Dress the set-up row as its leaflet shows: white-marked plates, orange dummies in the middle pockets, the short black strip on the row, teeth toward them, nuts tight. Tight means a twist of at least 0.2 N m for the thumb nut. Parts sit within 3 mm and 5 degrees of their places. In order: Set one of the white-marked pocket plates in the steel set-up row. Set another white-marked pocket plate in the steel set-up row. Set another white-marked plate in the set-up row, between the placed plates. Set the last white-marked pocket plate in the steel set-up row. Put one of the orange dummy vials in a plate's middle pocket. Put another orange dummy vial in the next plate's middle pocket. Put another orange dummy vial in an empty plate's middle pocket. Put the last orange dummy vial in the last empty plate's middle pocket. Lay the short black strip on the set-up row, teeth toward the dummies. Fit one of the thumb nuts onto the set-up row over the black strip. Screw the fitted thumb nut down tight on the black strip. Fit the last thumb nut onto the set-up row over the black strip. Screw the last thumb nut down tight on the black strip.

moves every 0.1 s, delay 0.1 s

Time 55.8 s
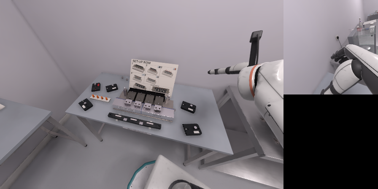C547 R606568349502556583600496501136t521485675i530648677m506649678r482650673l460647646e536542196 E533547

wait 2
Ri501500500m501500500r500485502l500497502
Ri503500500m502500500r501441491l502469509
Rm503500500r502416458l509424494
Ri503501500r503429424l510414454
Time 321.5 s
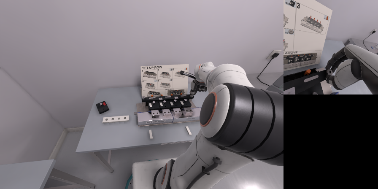C542 R599628392500600501568500574015t517551675i534585678m509588679r486558584l470557576e540535272 E494542

R499499498499515500500
R499499498499513500500t510527490m498478490r499502498l500501498
R499499498499511500500
R499499498500510500500t512527490r500502499l500501499
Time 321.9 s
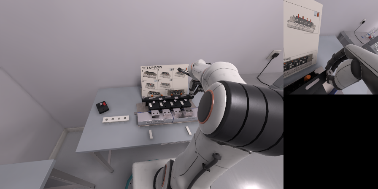C542 R598628392500600500582500558014t517551675i535584678m510588679r486559580l469558573e540535275 E494542

R498499497500510500500
R498499498499509500500t514527490
R499499498499508500500
R498499498499507501500
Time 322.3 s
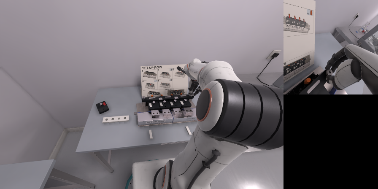C542 R598628392500600501589499547013t516551675i535584678m509588679r486560580l469559572e540536277 E494542

R498499499500507501500t514527490i496485494
R498499499500506500500
R498499499499505500500t515527490i495484494
R498499499499505501500
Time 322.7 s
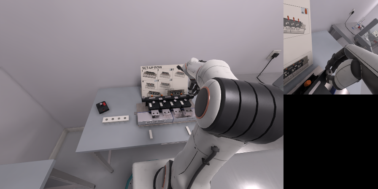C542 R598628392500600501592499539013t517551675i535584678m509586679r486560580l469559572e540536279 E494542

R498499499500504501500
Rt517527490
hold
hold
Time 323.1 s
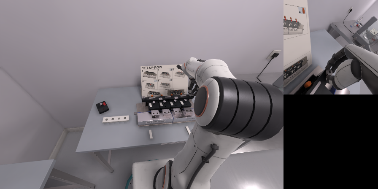C542 R598628392500600501594500535013t517551675i534585678m509586679r486560580l469559572e541536280 E494542

hold
Rt518528490
hold
hold
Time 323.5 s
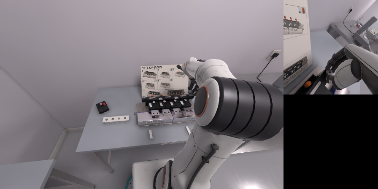C542 R598628392500600500594500535014t518551676i534585678m509586679r486560580l469559572e541536280 E494542

hold
Rt496486500i501506500m501507500
Rt486487501i501506500m502506499
Rt486485501m502506499
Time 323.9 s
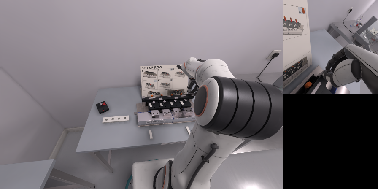C542 R599628392500600500594500535008t536556674i534584677m508587678r486560580l469559572e541536280 E494542

R499499499t492488501i501506500m502507500
Rt501495501i502506500m501504501
Rt504500501m499501502
Ri498501500m497497500
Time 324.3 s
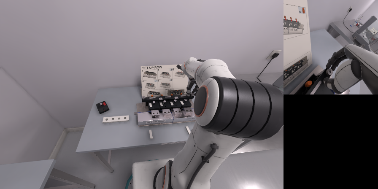C542 R598628392500600500594500534036t521537676i535593678m511596678r486560580l469559572e541536280 E494542

Rt503503500i496498500m497497499
Rm497498499
Rt502500500i496499500
hold
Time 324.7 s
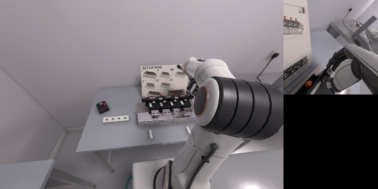C542 R598628392500600500594500534031t526541676i533594678m507593678r486560580l469559572e541536280 E494542

hold
R500499499t494492500i503506500m503507499r500497514l502496513
R500498499t494487500i504511500m503512499
R500494499t495483500i503516500m502517500
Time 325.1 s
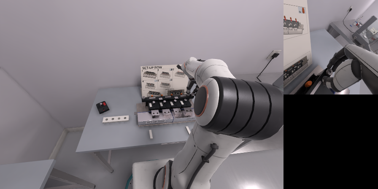C542 R598628392500600500594500534034t526539677i531595678m507594678r486559582l469558574e541536280 E494542

R500489499t498482500i501517500m500517500l500500502
R500482499t499486500i500514500m500513500
R500479498
R500480495500499499500
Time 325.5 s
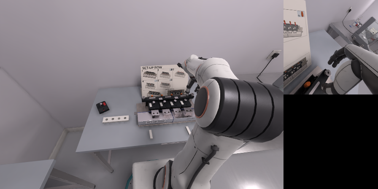C542 R598624392500600500594500534076t521518677i534615678m509615678r486557593l470555584e540536279 E494542

R502484490501497498500l500500501
R503480481503494497500
R505473472505491496500
R507466466506489495500
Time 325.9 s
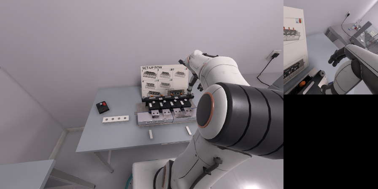C542 R599615388502600503592497539082t521515677i534618678m509618678r486557593l470555585e538535271 E494542

R508465463506488496500
R510470463503488498500
R513479466499489499500
R519488472497489499500
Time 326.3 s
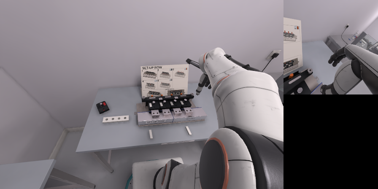C542 R603601373507599511583488554082t521515677i534618678m509618678r486557594l470555585e530535250 E494542

R525494478497488498500
R529498485499488497500
R531500490500489496500
R525500494501492496500
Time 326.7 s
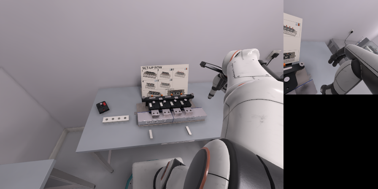C542 R613598363508599510571487569082t521515677i534618678m509618678r486557594l470555585e525536249 E494542

R518500497501495497500
R508500498
R502500499
hold
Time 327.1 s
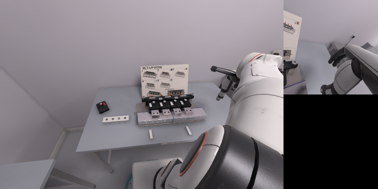C542 R621598362510599512564484575082t521515677i534618678m509618678r486558594l470555585e525536252 E494542

hold
hold
hold
hold
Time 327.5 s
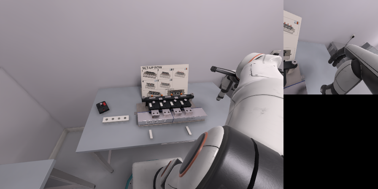C542 R621598362511599512565484575082t521515677i534618678m509618678r486558594l470555585e525536252 E494542

hold
hold
hold
hold
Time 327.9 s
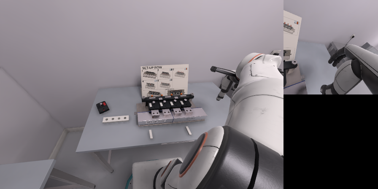C542 R621598362511599512565484574082t521515677i534618678m509618678r486558594l470555585e525536252 E494542

hold
hold
hold
hold
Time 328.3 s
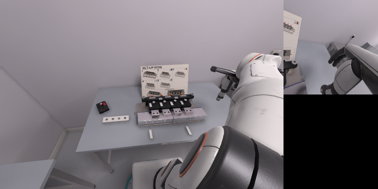C542 R621598362511599512565484574082t521515677i534618678m509618678r486558594l470555585e525536252 E494542

done
